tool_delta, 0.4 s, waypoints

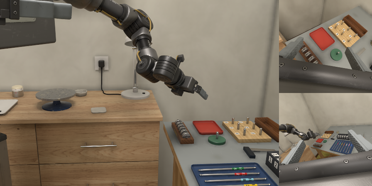R -144 -2 463, 76 7 65, 64 11 -76, 110. L 208 317 1099, 57 58 59, 72 -1 -69, 108. Camera 513, 0 28 96, 100 -1 0

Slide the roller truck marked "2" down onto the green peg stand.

R500500500 L460475536543498469442
